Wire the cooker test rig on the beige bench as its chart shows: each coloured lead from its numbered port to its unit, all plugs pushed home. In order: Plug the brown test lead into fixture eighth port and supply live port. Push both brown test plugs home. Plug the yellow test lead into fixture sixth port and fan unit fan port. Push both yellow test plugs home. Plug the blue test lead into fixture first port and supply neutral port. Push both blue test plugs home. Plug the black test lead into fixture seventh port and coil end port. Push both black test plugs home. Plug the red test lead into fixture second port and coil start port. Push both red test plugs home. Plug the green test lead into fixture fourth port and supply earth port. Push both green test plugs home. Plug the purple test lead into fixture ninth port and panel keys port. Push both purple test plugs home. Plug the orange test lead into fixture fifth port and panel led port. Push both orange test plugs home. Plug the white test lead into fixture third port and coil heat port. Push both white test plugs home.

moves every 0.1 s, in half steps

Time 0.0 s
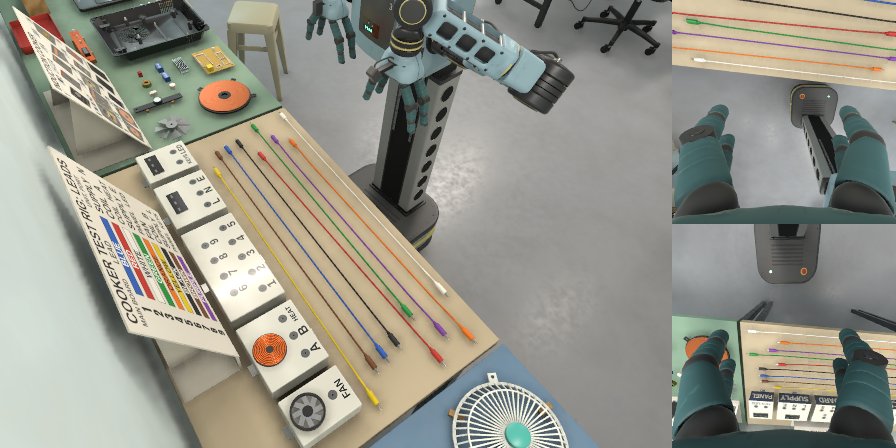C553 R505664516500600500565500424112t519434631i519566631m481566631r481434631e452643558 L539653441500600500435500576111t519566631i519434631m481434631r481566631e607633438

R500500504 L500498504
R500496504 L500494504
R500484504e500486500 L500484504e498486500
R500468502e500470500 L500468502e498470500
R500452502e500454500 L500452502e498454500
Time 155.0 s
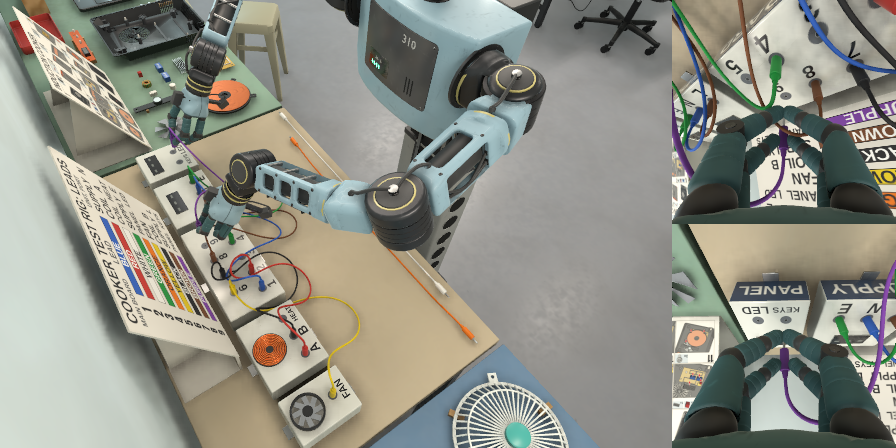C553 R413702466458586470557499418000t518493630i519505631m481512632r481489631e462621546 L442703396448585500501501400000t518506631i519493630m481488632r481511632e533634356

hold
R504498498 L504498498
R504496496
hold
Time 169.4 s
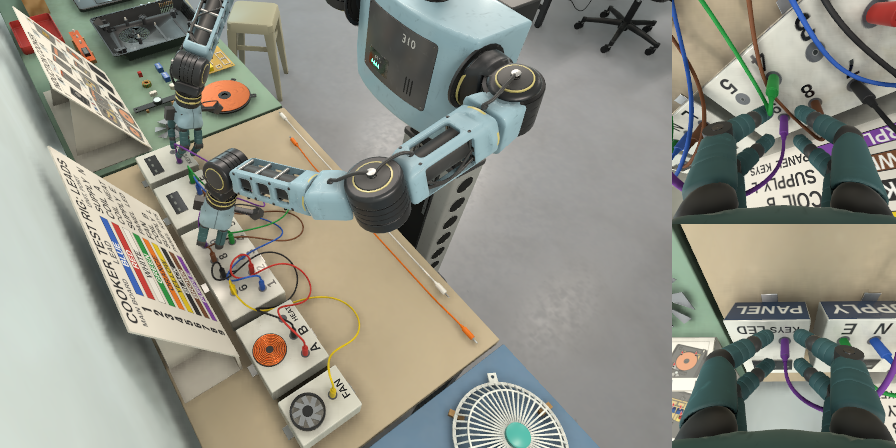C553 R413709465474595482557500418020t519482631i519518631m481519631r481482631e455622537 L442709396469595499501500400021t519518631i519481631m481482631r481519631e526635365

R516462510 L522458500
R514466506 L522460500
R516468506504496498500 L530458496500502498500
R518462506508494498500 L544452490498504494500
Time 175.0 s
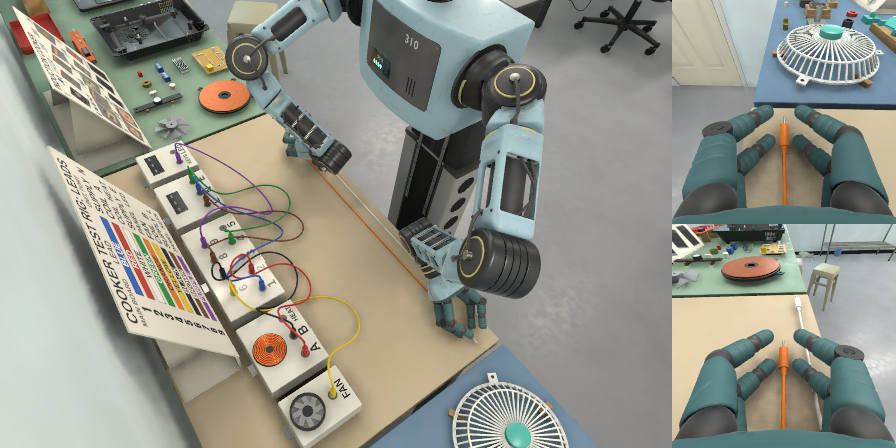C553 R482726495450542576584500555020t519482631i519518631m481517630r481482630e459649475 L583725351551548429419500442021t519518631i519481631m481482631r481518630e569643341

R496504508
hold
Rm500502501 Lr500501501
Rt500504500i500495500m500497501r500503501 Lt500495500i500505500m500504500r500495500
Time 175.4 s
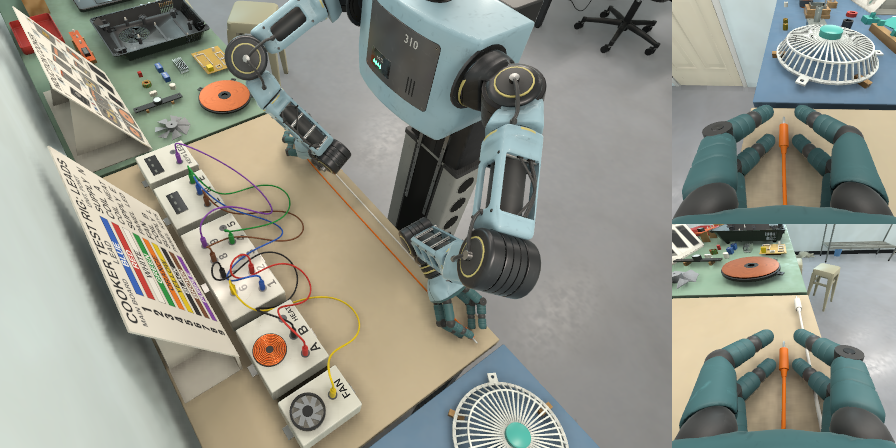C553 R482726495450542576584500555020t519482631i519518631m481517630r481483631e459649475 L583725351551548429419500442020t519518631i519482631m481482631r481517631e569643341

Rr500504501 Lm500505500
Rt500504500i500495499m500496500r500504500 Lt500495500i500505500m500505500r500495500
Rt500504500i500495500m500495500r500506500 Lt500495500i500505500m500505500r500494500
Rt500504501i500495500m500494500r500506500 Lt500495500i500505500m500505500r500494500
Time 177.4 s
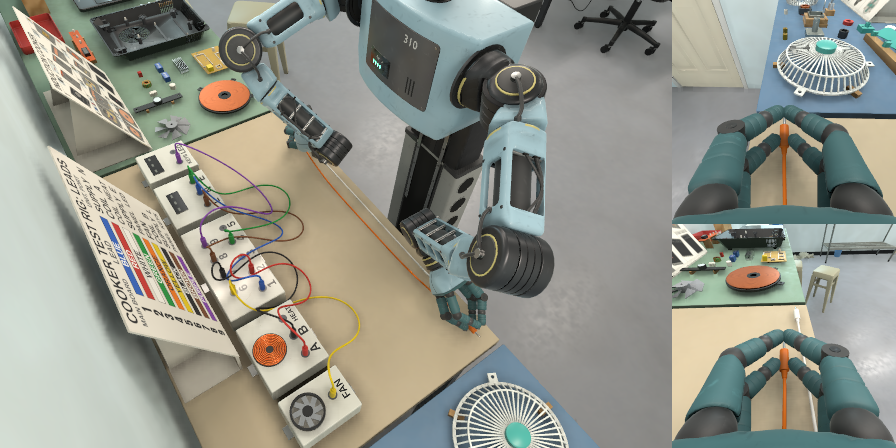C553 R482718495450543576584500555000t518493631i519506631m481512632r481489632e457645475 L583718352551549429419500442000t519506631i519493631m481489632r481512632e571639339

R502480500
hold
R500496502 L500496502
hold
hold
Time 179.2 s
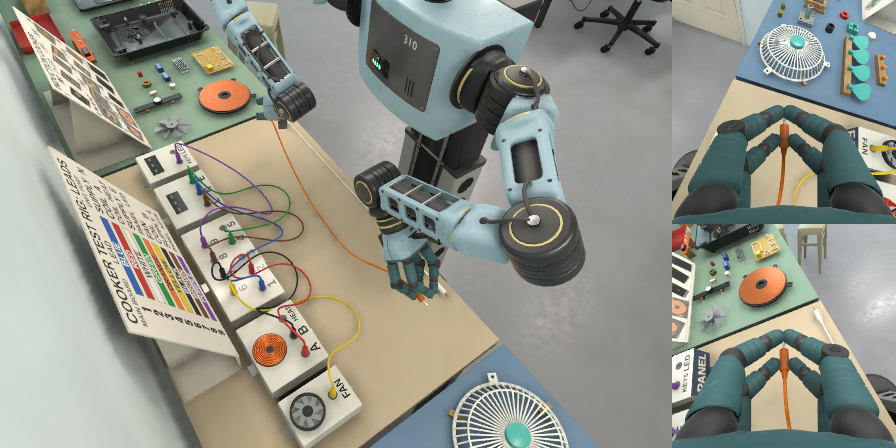C553 R466695488465567565594523527000t518493631i519506631m481512632r481489632e446616498 L549690356542573446437480425000t519506631i519493631m481489632r481512632e575621335

R422438487442538512500 L365450573516468558500e432454511
R420446487442538512500 L361460577518468558500e424460517
R416452487442538512500e545492654 L359468581518468558500
R412460487440538514500e555524646 L359476585518468558500
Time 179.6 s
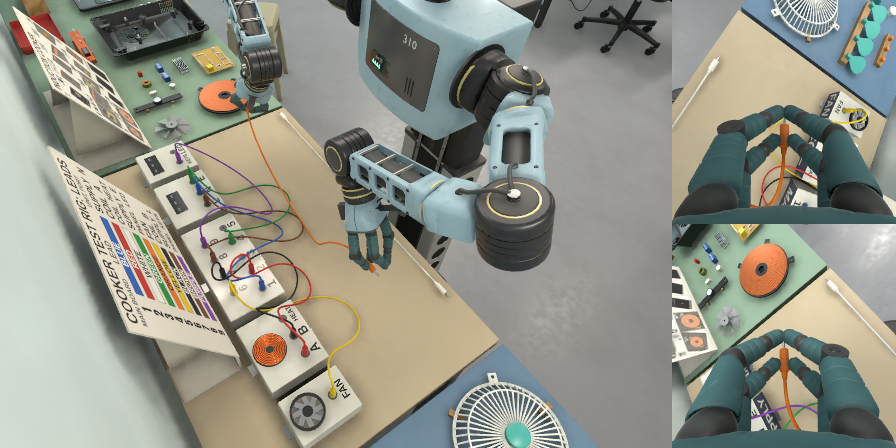C553 R453687485473584547595532497000t518493631i519506631m481512632r481489632e450608524 L527684368525587458459471414000t519506631i519493631m481489632r481512632e564615337

R408466489442538514500e557538626 L357484589518466560500
R404476489442538514500e557540606 L357492591520466560500
R402484491442538514500 L357498593520468560500
R400494489440538514500 L357504595520468560500e424528537
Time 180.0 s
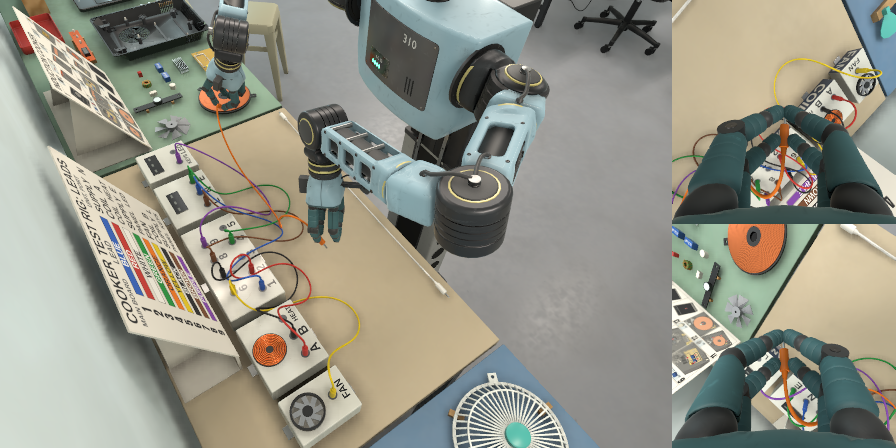C553 R437684482475594523589532467000t518493631i519506631m481512632r481489632e459614542 L503683382503595469484470406000t519506631i519493631m481489632r481511632e552615341

R400504489440538514500 L357510595520468560500e424538541
R402514487440538514500 L357516597520468562500
R404528487440538514500 L357526595520468562500
R410538485442538514500 L361534593520468562500
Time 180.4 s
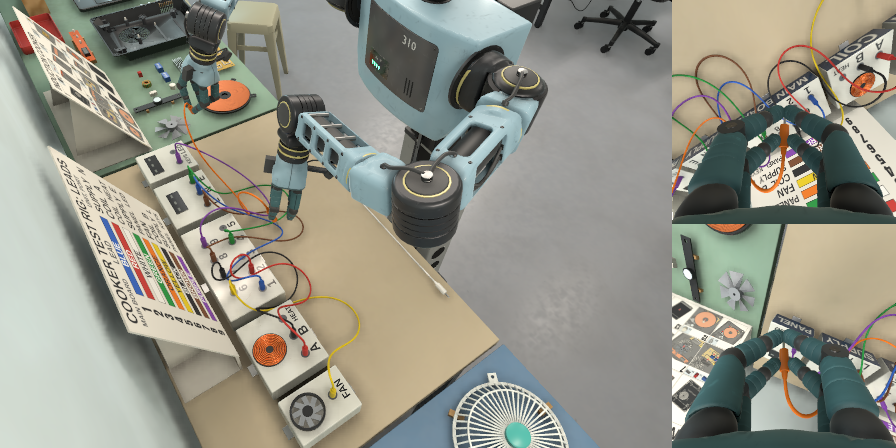C553 R421687480471596498577522440000t518493631i519506631m481512632r481489632e465618550 L479686397478595476510478403000t519506631i519493631m481489632r481511632e539620349

R422548485442538512500 L369540585520468560500
R434554482446536512500 L381544575518470556500
R450556484452530510500 L396550563516476550500e464578556
R462554486460524510500m500491496 L414552549514480542500e482596552
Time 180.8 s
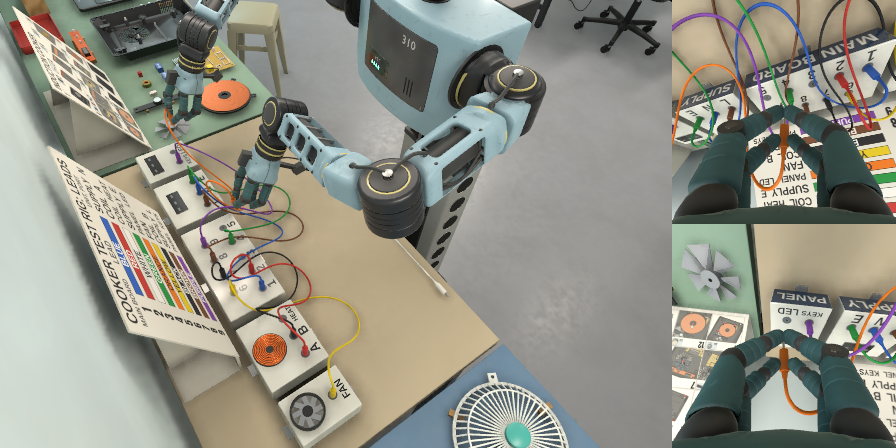C553 R410695477463590478562507422000t518493631i519506631m481512632r481489632e467620552 L459693408456587479530492405000t519506631i519493631m481489632r481511632e530630358

R474548486472516506500 L434552534510486530500e494592544
R484542488482510504500 L452550520506490520500e498574538
R492534490490506502500 L470544510
R496524492 L482534502502498508500
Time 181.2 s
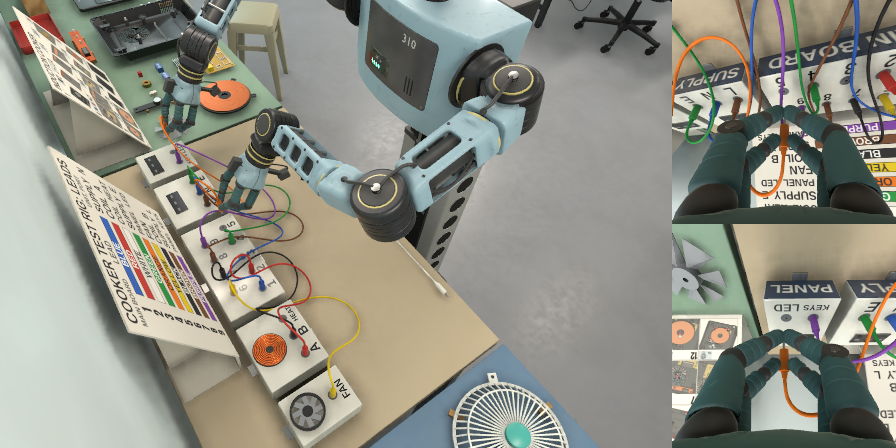C553 R406701475459587471557500418000t518493631i519506631m481511632r481489632e465620550 L451700411448583479535498407000t519506631i519493631m481489632r481511632e529642365

R500514496 L492520500
hold
hold
hold
hold
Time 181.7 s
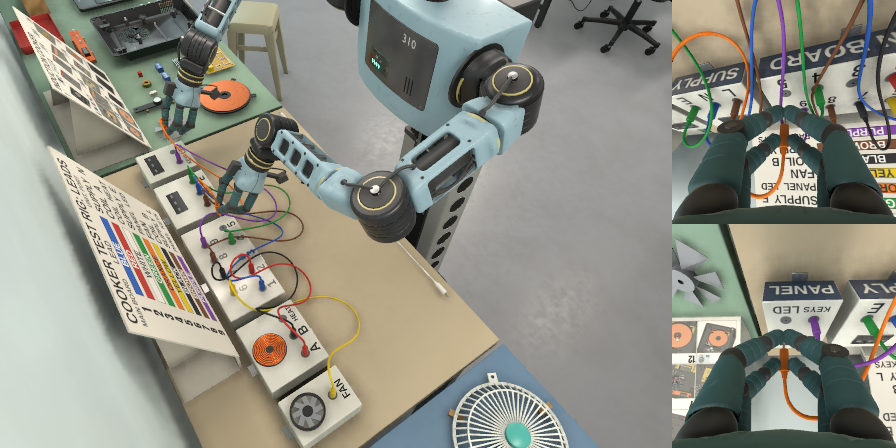C553 R406702474459586471557499418000t518493631i519506631m481511632r481489632e465621549 L450702411447582479535499406000t519506631i519493631m481489632r481511632e529644366

hold
hold
R506498496 L504500498
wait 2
L504498498
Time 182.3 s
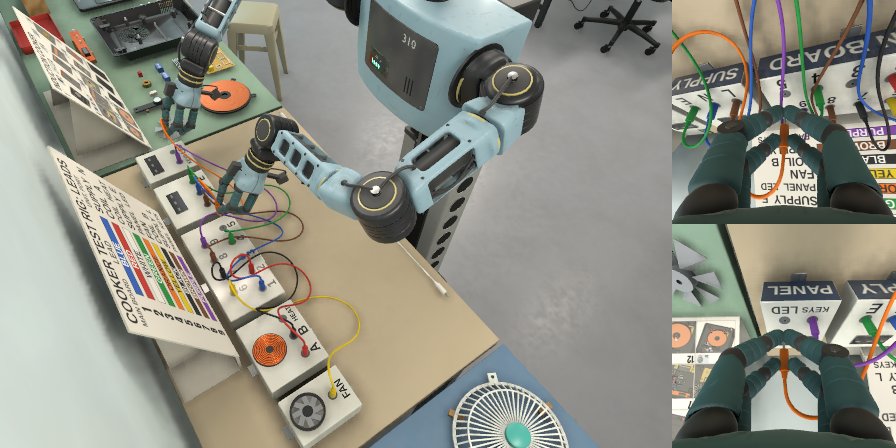C553 R407702474459586471557499418000t518493631i519506631m481511632r481489632e465621549 L450702411447582479535499406000t519506631i519493631m481489632r481511632e529644365

hold
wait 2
R502508500 L502510498500500502500
R504518500 L504522498502500504500
R504528498 L504532498502500506500e514532504
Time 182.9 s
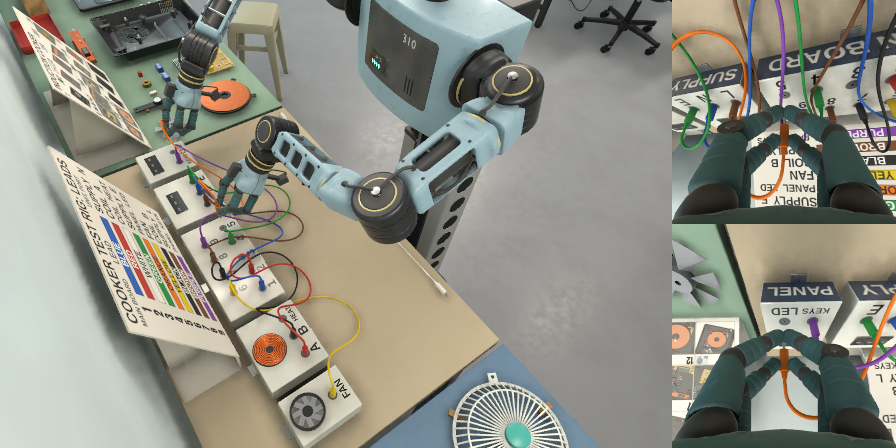C553 R407704474459586471557499418000t518493631i519506631m481511632r481489632e464621549 L450704411446582479535500407000t519506631i519493631m481489632r481511632e529644365

R504532498 L504536498504500506500e518538504
R504532498 L504536498502500506500e518538506
R504532500500500498500 L504536498502500506500r500490497e516534506
R504522500
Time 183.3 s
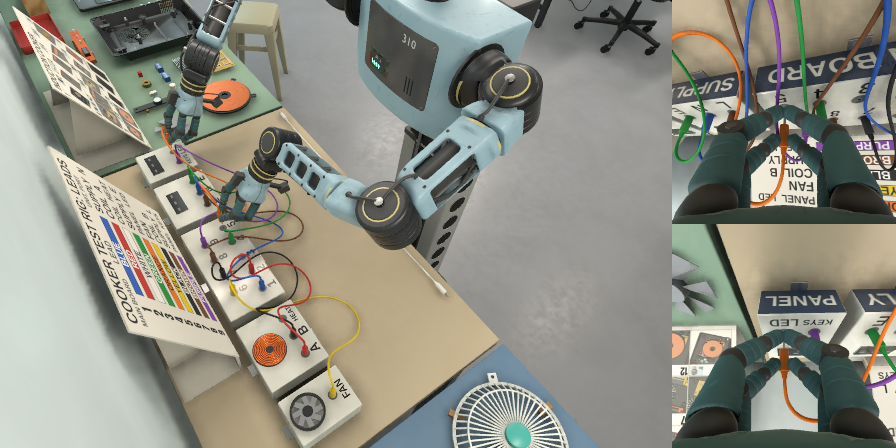C553 R407709474459586471557499418000t518493631i519506631m481511632r481489632e462621547 L450710411444581481535502407000t519506631i519493631m481489632r481511632e532650366

L504514498
Lm500509496
hold
hold
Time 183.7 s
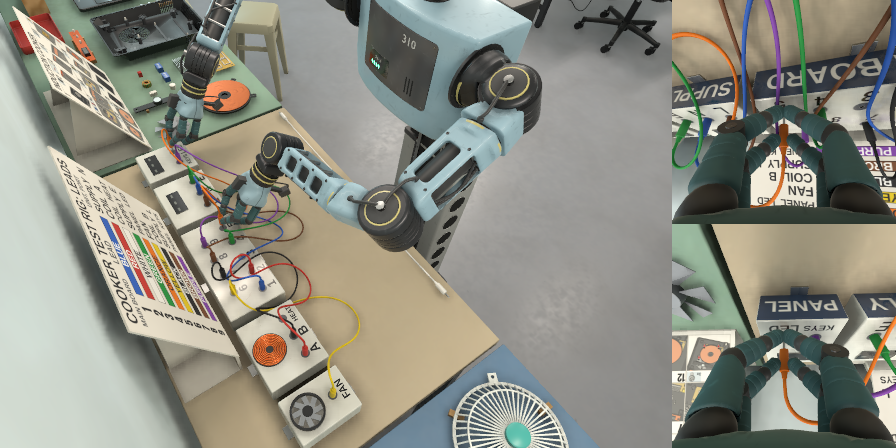C553 R407711474460587471557499418000t518493631i519506631m481511632r481489632e462622546 L450711411443580481535503407000t519506631i519493631m481489632r481511632e533652366

L502498500
Lr500490496
Lt500497499
hold
L500498500
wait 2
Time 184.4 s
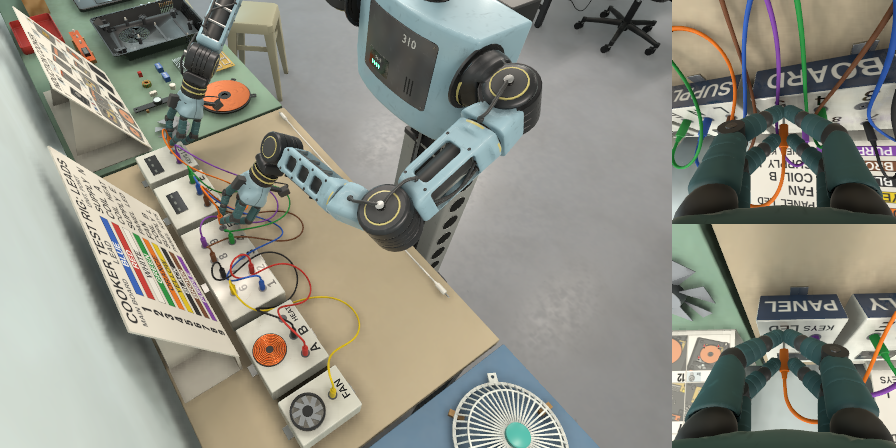C553 R407711474460587471557499418000t518493631i519506631m481511632r481489632e462622546 L450711411443580481535503407000t519506631i519493631m481489632r481511632e533652366

L502498500
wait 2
R502502498500498502500 L504500500498500500500
R502504498e502508500 L506502500496500498500
hold
R502502500 L504502500496500498500
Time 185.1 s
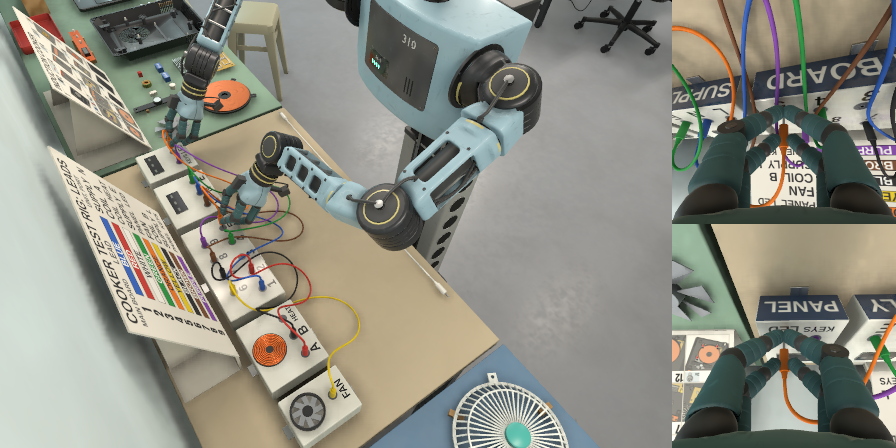C553 R407711474460587470558499418000t518493631i519506631m481511632r481489632e462623546 L450712411444580480535501406000t519506631i519493631m481489632r481511632e532652367

R502504500 L504504500
R504506500 L502506500
R504508498 L502508500
R504508498 L502510500
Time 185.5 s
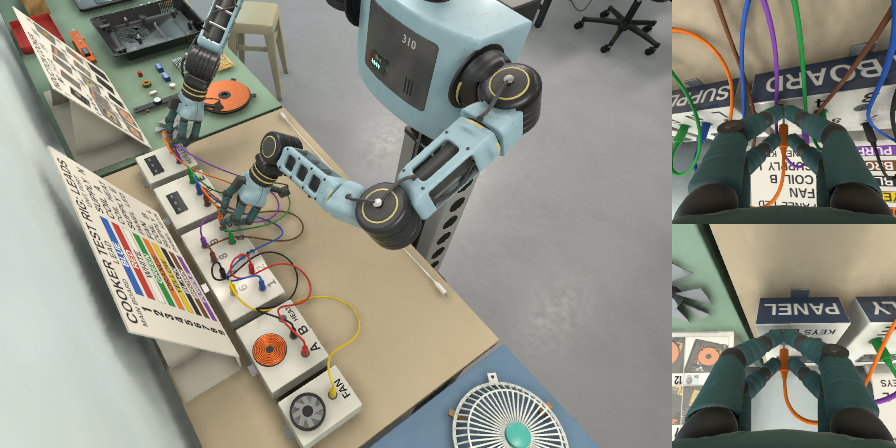C553 R407713474460587470558499418000t518493631i519506631m481511632r481489632e462623546 L450713411444580479535500406000t519506631i519493631m481489632r481511632e532652367

hold
R502502500 Li500505498
hold
hold
